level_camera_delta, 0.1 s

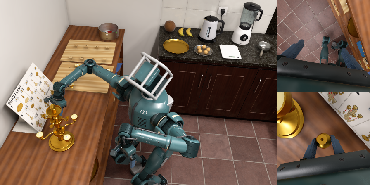R -491 1328 1185, -15 97 -21, -79 1 61, 41. L -20 1143 737, 0 100 0, -63 0 78, 110. Base. Camera 1407, 3 68 73, 100 -4 0

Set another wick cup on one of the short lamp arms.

R500500500500500500490 B500500497
